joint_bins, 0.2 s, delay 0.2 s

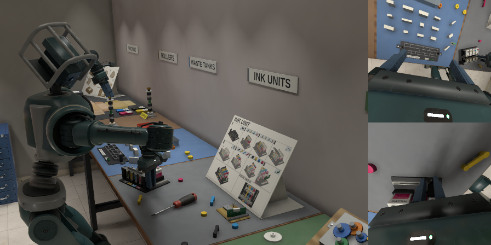R joints 90 43 -108 125 -100 75 138, 341 -139 31, -1 1 -100, -82 -58 0, 19. L joints -1 84 47 121 108 -111 35, 316 387 319, 33 -16 -93, -2 -99 16, 110. Torso joints 370. Base. Camera -112 -1585 703, 38 89 -27, 92 -40 -4

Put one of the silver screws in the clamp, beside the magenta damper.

127 128 127 127 127 127 128 45 128 128 128 128 128 128 128 255 128 128 128 128
